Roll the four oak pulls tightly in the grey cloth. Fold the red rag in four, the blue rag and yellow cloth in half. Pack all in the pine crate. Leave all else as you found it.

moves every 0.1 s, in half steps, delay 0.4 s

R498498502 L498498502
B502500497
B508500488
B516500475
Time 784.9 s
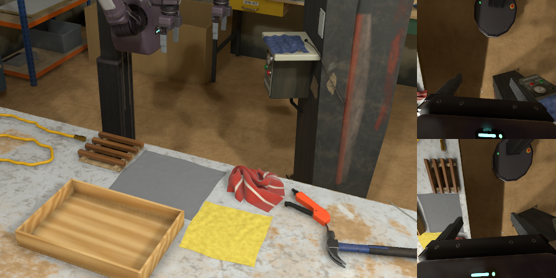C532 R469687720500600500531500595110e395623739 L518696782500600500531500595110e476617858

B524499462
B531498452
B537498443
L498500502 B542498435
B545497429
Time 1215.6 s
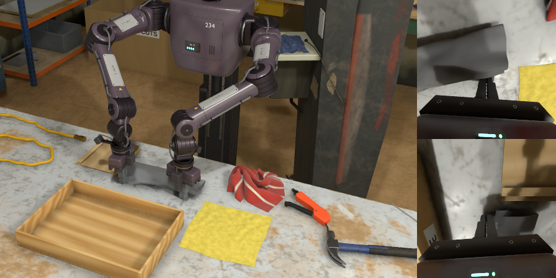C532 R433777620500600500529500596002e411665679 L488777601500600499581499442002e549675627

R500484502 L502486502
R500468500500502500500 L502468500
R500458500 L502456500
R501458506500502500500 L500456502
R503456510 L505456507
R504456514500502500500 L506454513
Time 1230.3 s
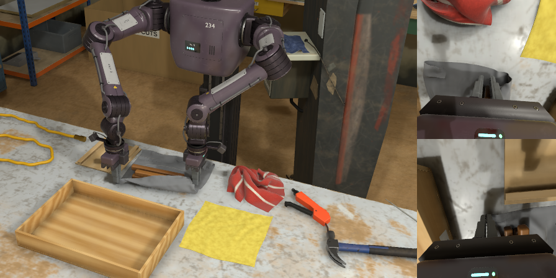C532 R428774618500600500537500593002e410664680 L498774618500600499472499404012e557658625

L488504463498500500497e486522498
L488504463e478516499
L487504455500500500500
L484502448
L484500448
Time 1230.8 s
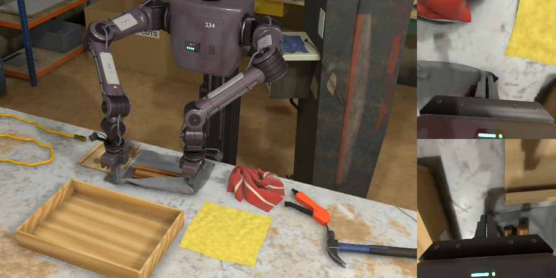C532 R428774618500600500537500593002e410664680 L495775608500600499472499404000e553662625

L485498455
L491496475
L497498494
hold
hold
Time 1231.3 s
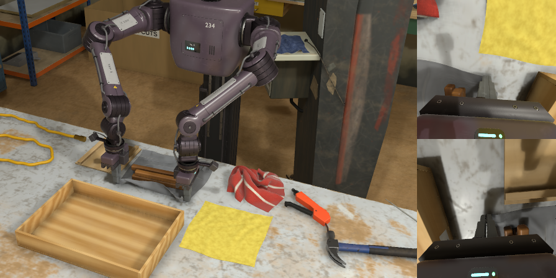C532 R428774618500600500537500593002e410664680 L490776595500600500472499404000e545665626

hold
hold
L502466504500500500540
L499438510500500500540
L482442534500500500540
L463464563500500500540
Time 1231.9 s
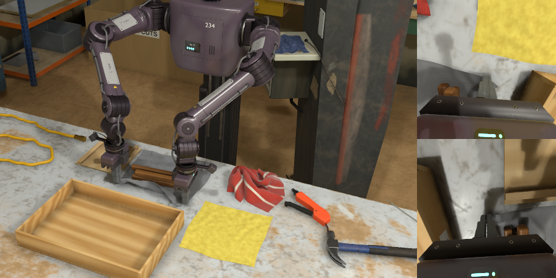C532 R428774619500600500537500593002e410664680 L490776594500600499472499404000e545665626

L452474574500500500540
L452476572500500498540
L448486570500500500527
L443498567500500500500
L443504567
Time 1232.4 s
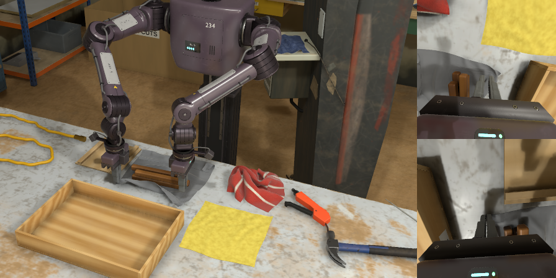C532 R429774619500600500537500593002e410664680 L484765603499600499472499404023e546658626

L447504561
L468502538
L489500513
L502498502
hold
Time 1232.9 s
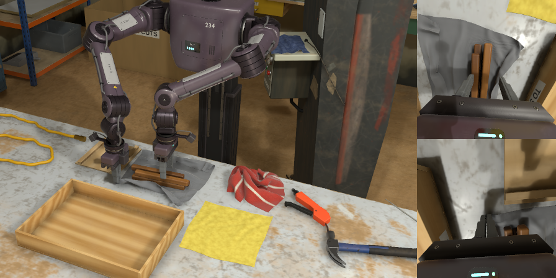C532 R428774619500600500537500593002e410664680 L469763621500600499472499404057e534660629

hold
L502530500e486512504
L502560500
L502562502
L502544502
